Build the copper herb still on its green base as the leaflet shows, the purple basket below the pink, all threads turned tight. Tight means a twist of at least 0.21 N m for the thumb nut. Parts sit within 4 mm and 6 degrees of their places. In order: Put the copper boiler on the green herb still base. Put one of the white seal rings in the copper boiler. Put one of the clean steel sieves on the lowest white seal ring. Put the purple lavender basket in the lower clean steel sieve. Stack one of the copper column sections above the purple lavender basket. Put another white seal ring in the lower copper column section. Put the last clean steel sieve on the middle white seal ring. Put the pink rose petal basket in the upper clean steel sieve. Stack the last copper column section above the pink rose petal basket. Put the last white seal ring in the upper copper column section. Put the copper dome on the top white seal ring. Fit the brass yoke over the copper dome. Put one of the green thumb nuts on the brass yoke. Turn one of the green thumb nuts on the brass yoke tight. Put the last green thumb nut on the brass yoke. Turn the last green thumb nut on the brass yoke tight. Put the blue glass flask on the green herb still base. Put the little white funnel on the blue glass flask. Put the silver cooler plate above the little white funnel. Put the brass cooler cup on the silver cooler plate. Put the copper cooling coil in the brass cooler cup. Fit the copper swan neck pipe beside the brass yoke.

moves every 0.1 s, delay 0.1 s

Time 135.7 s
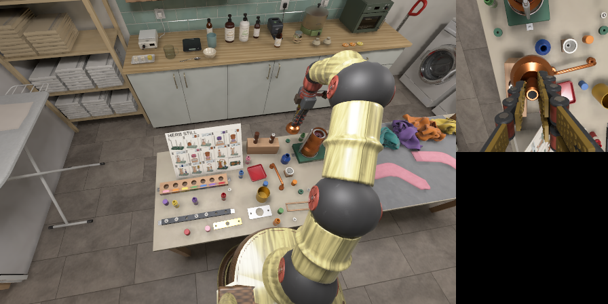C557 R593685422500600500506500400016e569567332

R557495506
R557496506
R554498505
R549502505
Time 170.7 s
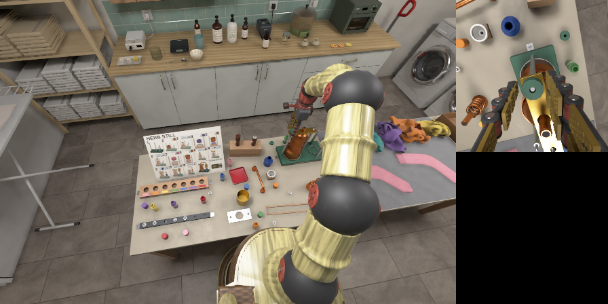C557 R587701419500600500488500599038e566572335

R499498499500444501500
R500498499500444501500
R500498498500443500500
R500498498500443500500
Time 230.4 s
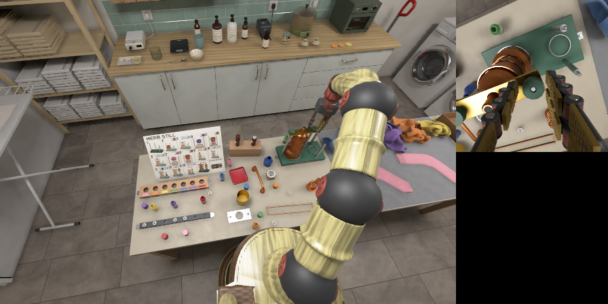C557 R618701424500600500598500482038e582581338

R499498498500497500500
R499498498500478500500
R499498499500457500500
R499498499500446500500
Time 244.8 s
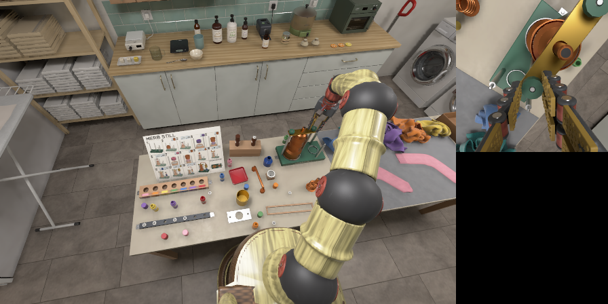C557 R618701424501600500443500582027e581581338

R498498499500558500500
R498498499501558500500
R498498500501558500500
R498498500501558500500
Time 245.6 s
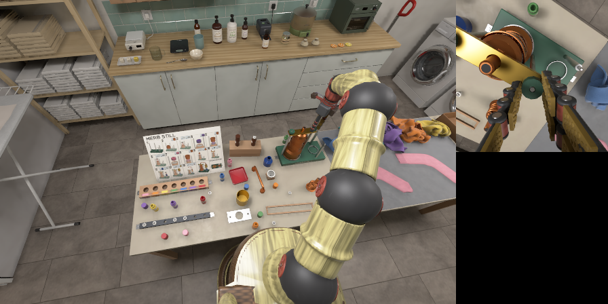C557 R618702424500600500586500551027e581582339

R498498499501558499500
R498498499500554499500
R498498499500535499500
R498498499500514499500
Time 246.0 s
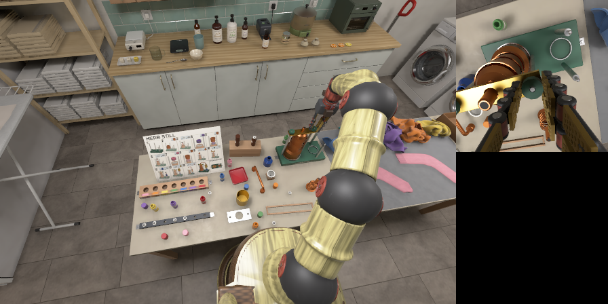C557 R618702424500600500599500484027e581582338

hold
hold
R499498499500500499511
hold
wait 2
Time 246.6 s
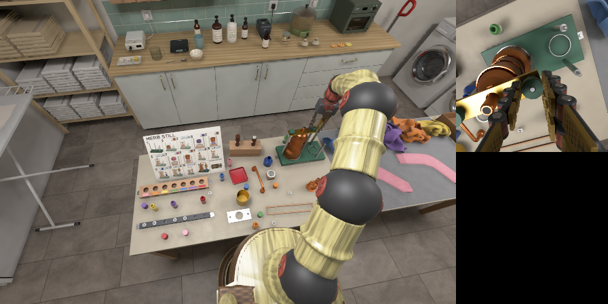C557 R618702424500600500598500481027e581582339

hold
hold
R499498498500497500500
R499498498500479500500
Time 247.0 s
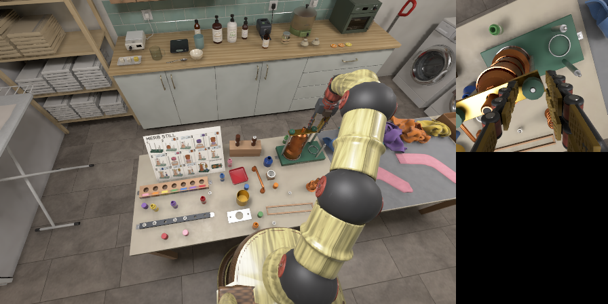C557 R618702424501600500598500482038e581582338

R499498498500460500500
R499498498500449500500
R499498499500447500500
R499498499500447500500
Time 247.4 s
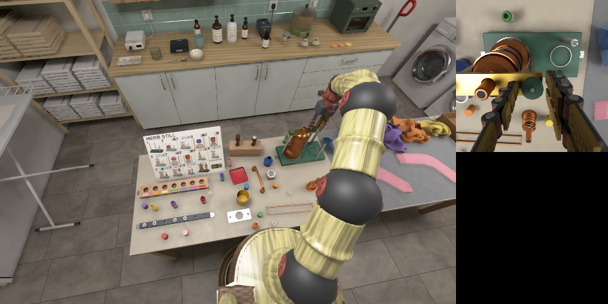C557 R618702424501600500593499538038e581581338

R499498499500447500500
R499498498500447500500
R499498498500447500500
R499498498500447500500
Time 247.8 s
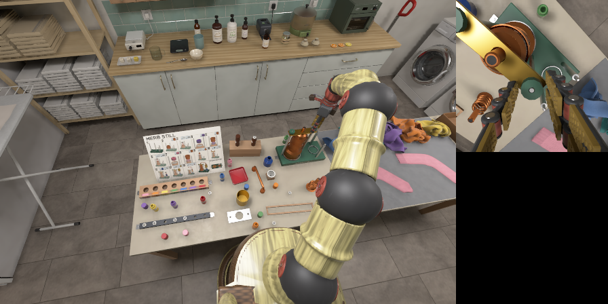C557 R618702424501600500541499591038e581581338

R499498499500447500500
R499498499499447500500
R499498499499447500500
R498498499500447500500
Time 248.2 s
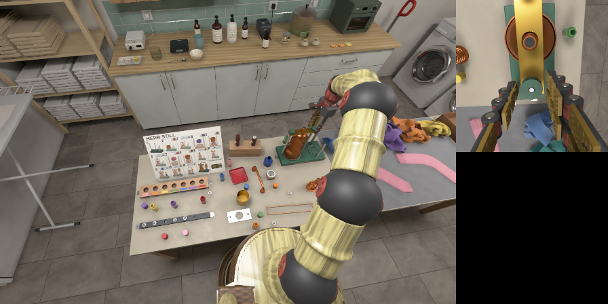C557 R618702424501600500467500594038e581582339

R498498498500447500500
R499497498500447500500
R499498498500449500500
R499498499500463500500
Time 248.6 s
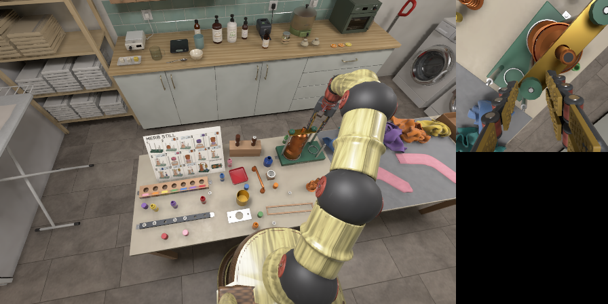C557 R618701424501600500411500545038e581581338

R499498499500479500500
R499498499500491500500
hold
hold
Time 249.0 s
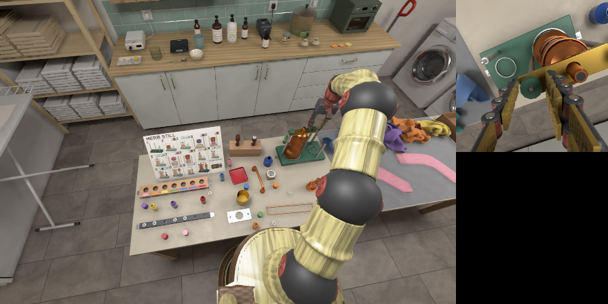C557 R618702424500600500402500518038e581581338

R499498499500501500478
hold
hold
hold
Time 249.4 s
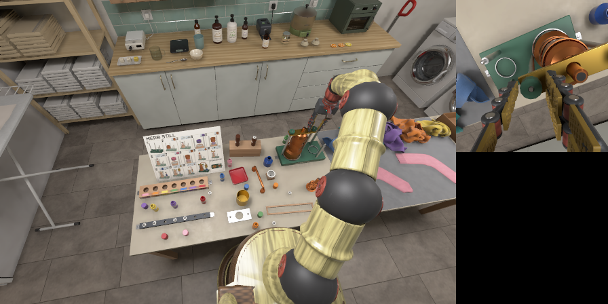C557 R618702424500600500402500519038e581582338

hold
hold
hold
hold
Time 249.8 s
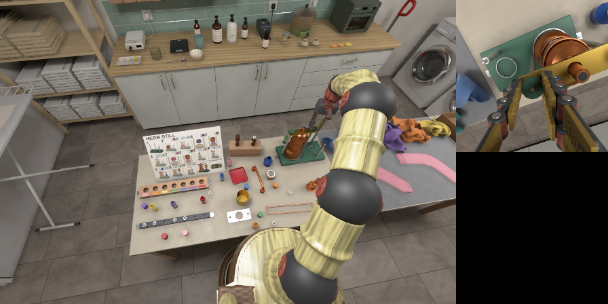C557 R618702424501600500402500519028e581582338

hold
hold
R497497498500503500500
R497497498500521500500
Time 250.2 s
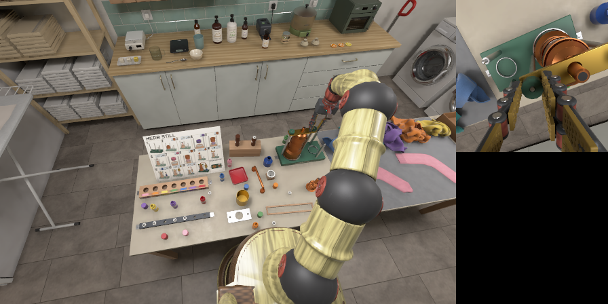C557 R618702424501600500402501520027e581582338

R497497498500541500500
R497497498500552500500
R497497499500555500500
R497497499501555500500
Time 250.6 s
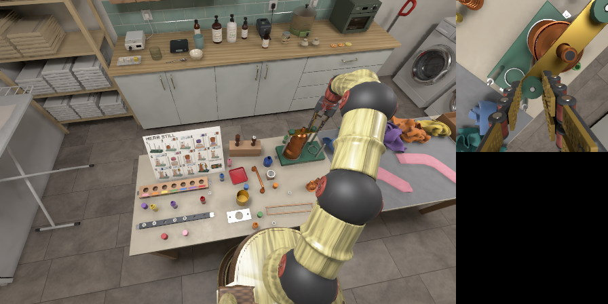C557 R618702424500600500435500576027e581582338

R497497499501555500500
R497497499500555500500
R497497499500555500500
R497497500500555500500
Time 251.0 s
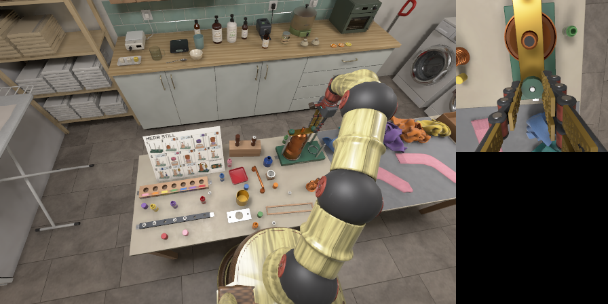C557 R618702424500600500506500600027e581582338

R497498500500556500500
R498498500501556500500
R499498499501553500500
R500498498501535499500
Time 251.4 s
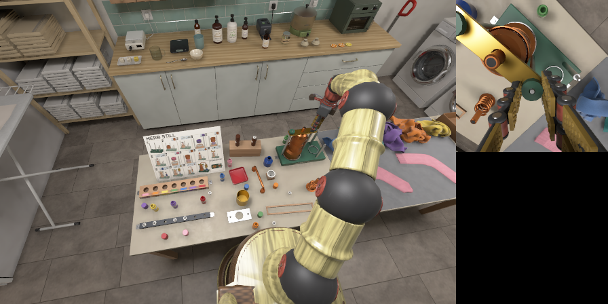C557 R618702424500600500573500569027e581582338

hold
R499498497500505500500
hold
hold
R499498497500503500512
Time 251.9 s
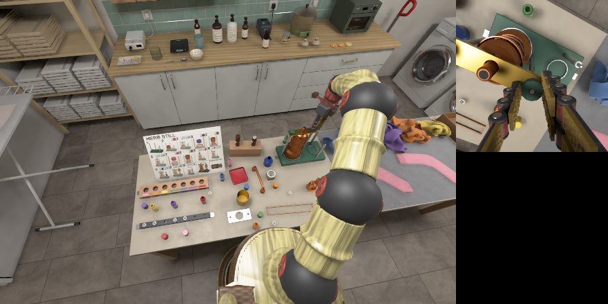C557 R618702424500600501580499560027e581581338

hold
hold
hold
hold
hold
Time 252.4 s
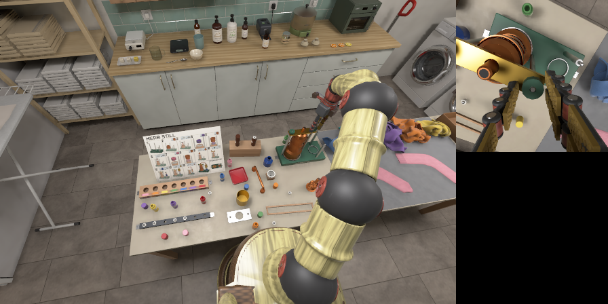C557 R618702424500600500581500559039e581581338

hold
hold
hold
hold
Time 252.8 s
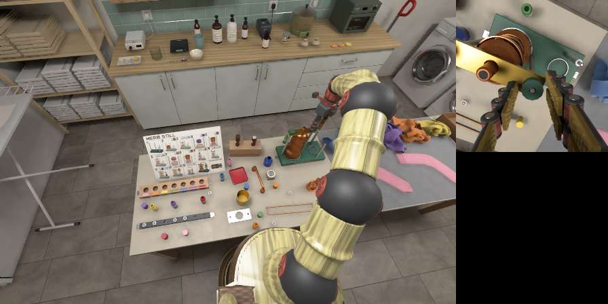C557 R618702424500600500581500558039e581582338

hold
hold
R498498499
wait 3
R499488498
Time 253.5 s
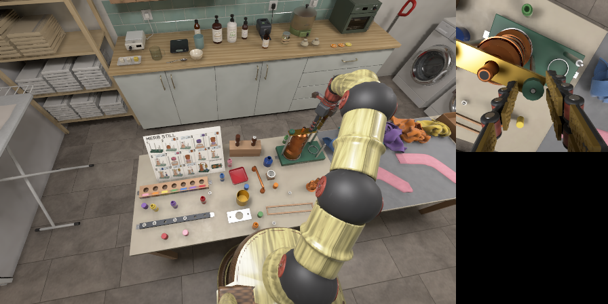C557 R617702424500600500581500558039e581581338

R497478498
R491469496500501500500
R481470492
R470478490500502500500
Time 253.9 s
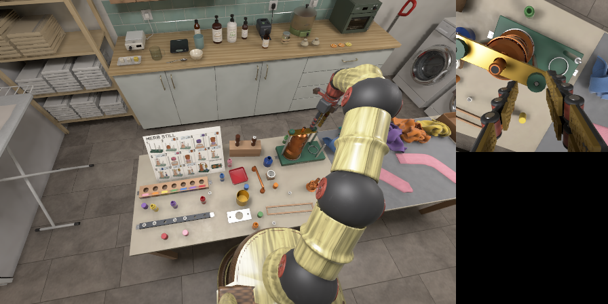C557 R614692423500600500582500557039e578575335

R459492486500504500503
R452504484499505500500
R449509483499504500500
R449511482500504500500
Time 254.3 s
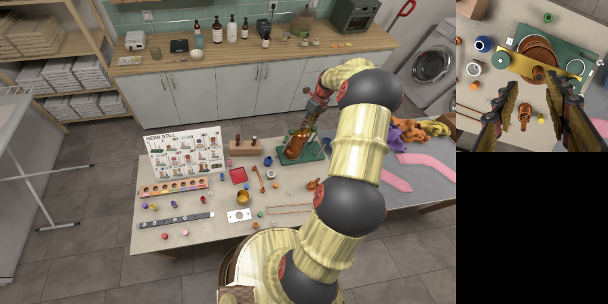C557 R596692417501600500585499553040e569568331

R449511481500505500500
R450511481500505501500
R451514482500504501500
R460523486500504501500
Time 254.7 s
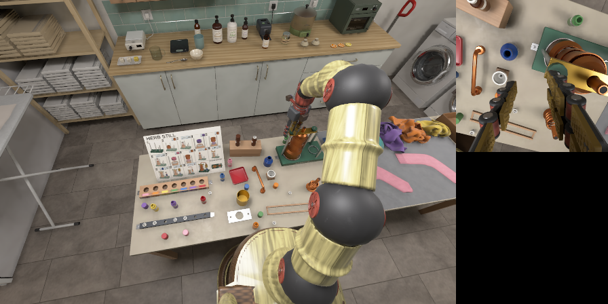C557 R576698411501600501588499547042e560564329

R469533489
R480543492500502500500
R487549494
R493553496500501501500
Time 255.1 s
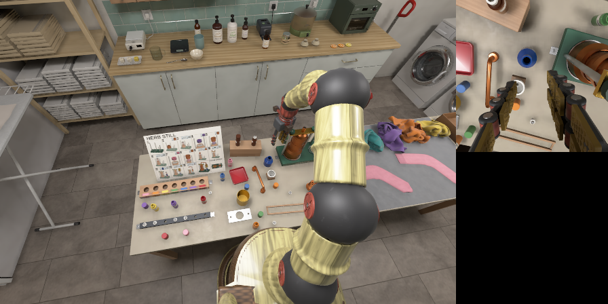C557 R566715408501600500590499544042e556571334

R498553497
R501551498
R501546498
R500536498
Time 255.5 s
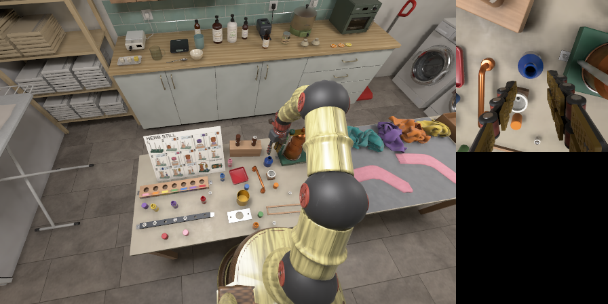C557 R565737407500600499590500544042e557585342

R500523499
R500510500
hold
R501498499
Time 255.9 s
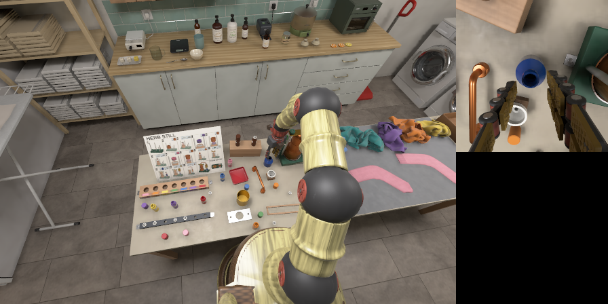C557 R565744407500600500590500544042e557590344

hold
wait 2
R501499499
R501499499
hold
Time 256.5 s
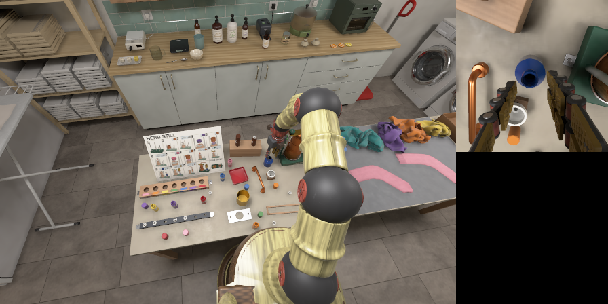C557 R565744407500600500590500544042e557590344

hold
R499500500
R498503500
R497506499
R498508499
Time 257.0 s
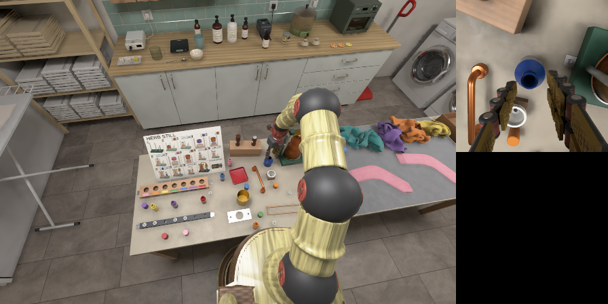C557 R565745407500600500590500544042e557592345

R499510499
R500512499
R500511499
R500508499
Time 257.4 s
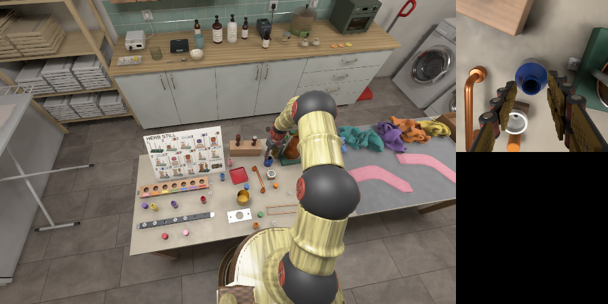C557 R564750407500600500590500544042e557596347

R500503499
hold
hold
R500498499500500500472
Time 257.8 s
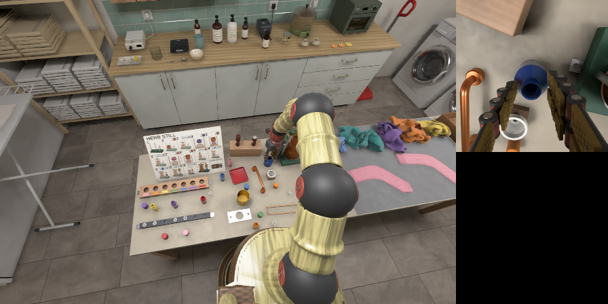C557 R564752407500600500590500544042e557597347

hold
hold
hold
hold
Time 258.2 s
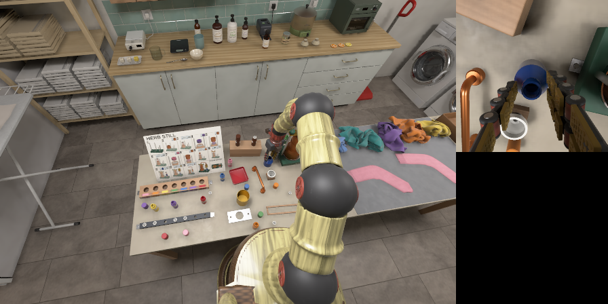C557 R564752407500600500590500544035e557597347

hold
hold
hold
hold
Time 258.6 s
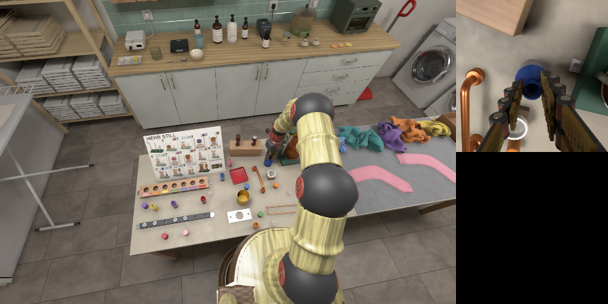C557 R564752407500600500590500544025e557597347

hold
hold
hold
R502488498
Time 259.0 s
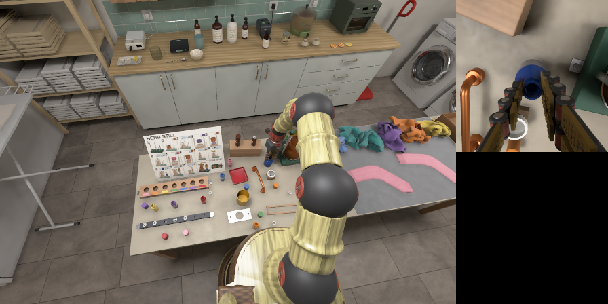C557 R564752407500600500590500544025e557597347

R505476497
R513462493
R522456486
R533458484
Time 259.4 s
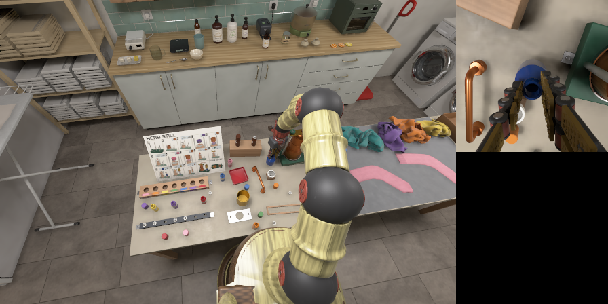C557 R569739404500600501590500544025e560586341

R541465483
R548473484499501500500
R552476487
R555477491
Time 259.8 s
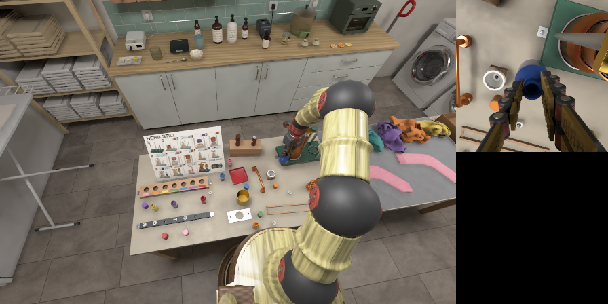C557 R587727399500600501590500543025e569577334

R555477497
R554477505
R552478512500501499500
R550477521
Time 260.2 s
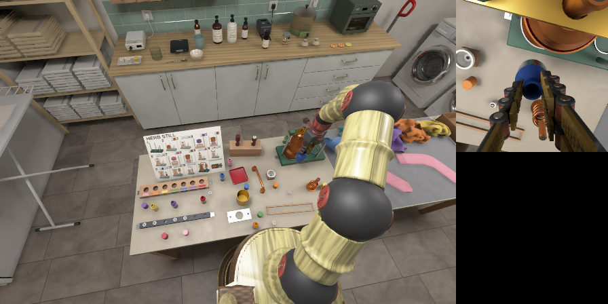C557 R610719400499600500591500542025e580576331

R547477526
R541478530
R535480532
R530483533
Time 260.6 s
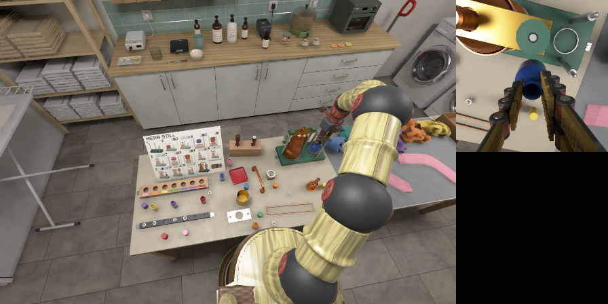C557 R627711412500600500591501542025e587582335

R527489534501501499500
R523502532
R519517529
R511534518
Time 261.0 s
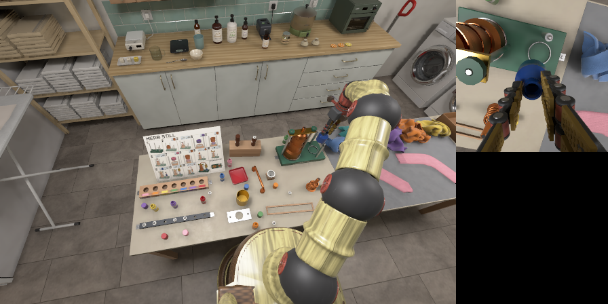C557 R638711426500600499591500541025e593596342

R504546508
R500552500
R499550498
R498540497
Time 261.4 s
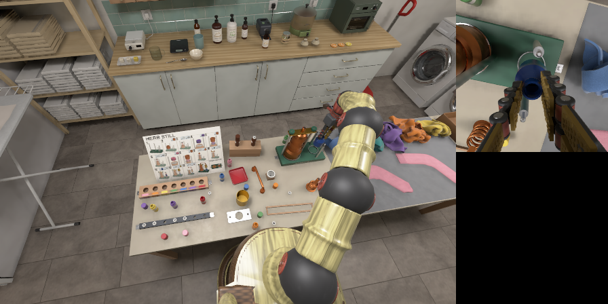C557 R639732428500600500591500541025e595612346

R498527498
R498512499
hold
hold
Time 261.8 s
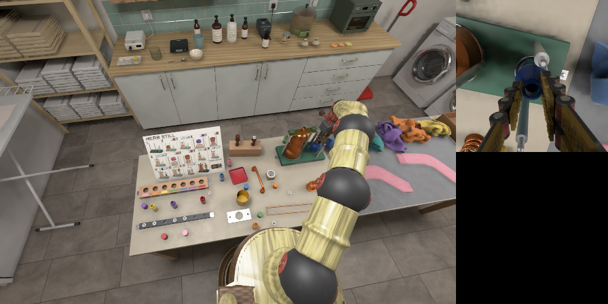C557 R639740428500600500591499541025e595617347

hold
hold
hold
R499498498
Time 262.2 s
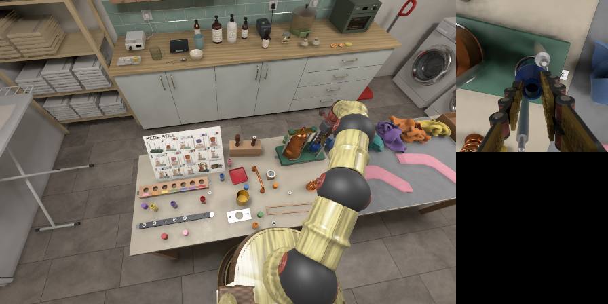C557 R639740428500600500591500541025e596617347

hold
R498497498
hold
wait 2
R499501498
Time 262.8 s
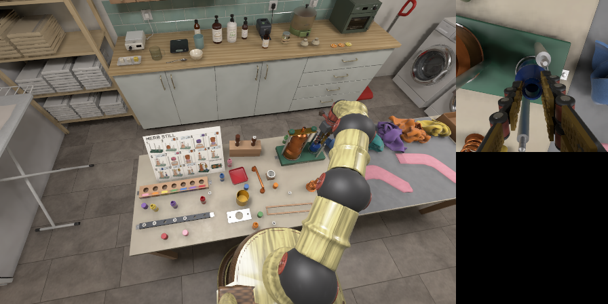C557 R639740428500600500591499541025e595617347

R499504497
R499508497
R499509498500500500500
R499508498
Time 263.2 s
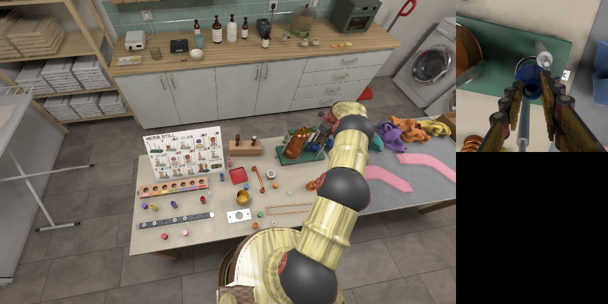C557 R639743427500600500591500541025e596620347

R499504499
R499501499
hold
hold
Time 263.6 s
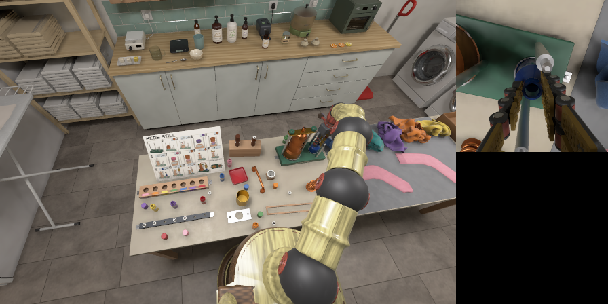C557 R639745428500600500591500541025e596621348

R499501498500500500515
hold
hold
hold
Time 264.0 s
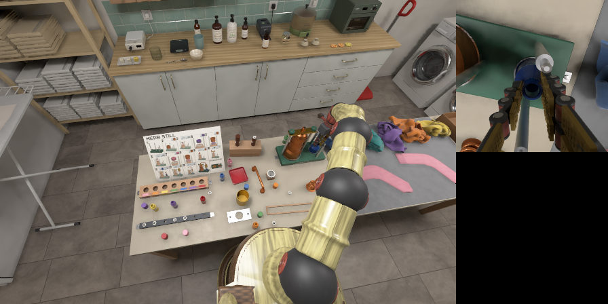C557 R639745428500600500591500541026e596622348

hold
hold
hold
hold
